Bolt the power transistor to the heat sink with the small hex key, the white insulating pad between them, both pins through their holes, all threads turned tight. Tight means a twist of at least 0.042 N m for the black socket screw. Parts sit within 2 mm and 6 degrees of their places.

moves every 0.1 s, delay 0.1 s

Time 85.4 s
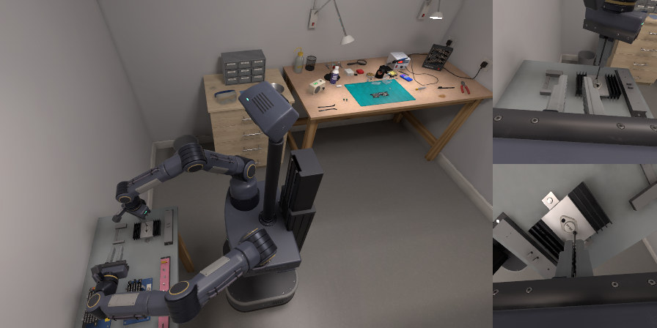C549 R377766396500600500407500536002e447675414 L366750357483525595598500518020e450709298

R500497502500451500500
R500499502500440500500
R501499501500438500500
R501499501500438500500
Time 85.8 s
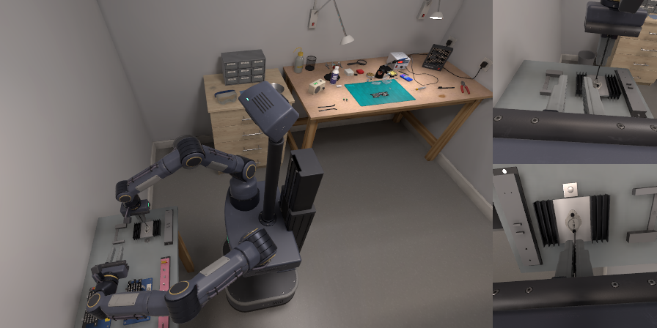C549 R376765397500600500407500463002e444673421 L366750357483525595598500518020e450709298

R501499501500437500500
R501499501500439500500
R502499501500439500500
R501499501500437500500
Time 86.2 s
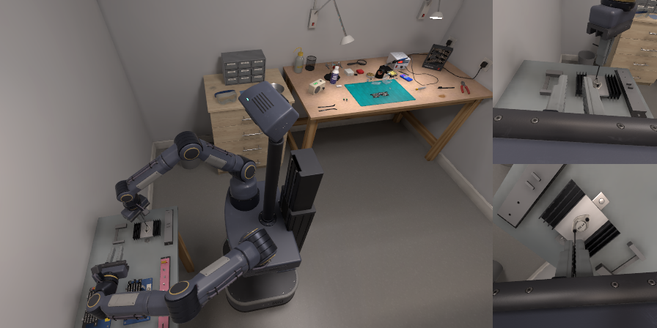C549 R377765397500600500470500405002e441673429 L366750357483525595598500518020e450709298

R501500501500438500500
R501500502500438500500
R501499502500438500500
R500499501500438500500
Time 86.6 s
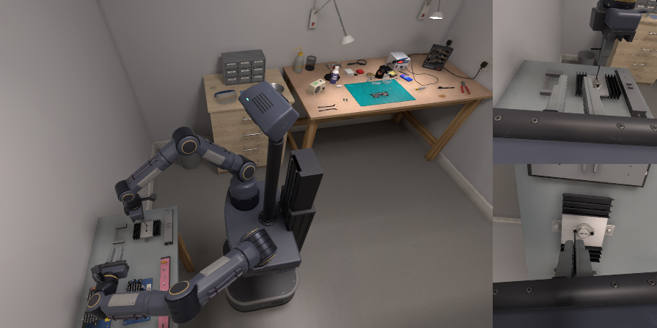C549 R377765397500600500554500416002e437674436 L366750357483525595598500518020e450709298

R500499501500438500500
R500500501500437500500
R501499501500439500500
R501500501500438500500
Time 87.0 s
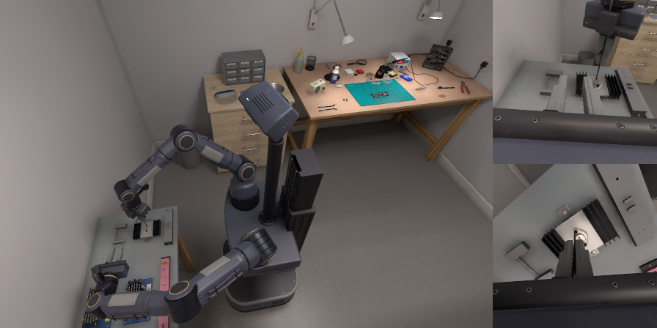C549 R376765397500600500599500488002e434676442 L366750357483525595598500518020e450709298

R501500501500438501500
R500500501500438501500
R501499500500437500500
R501499500500438500500
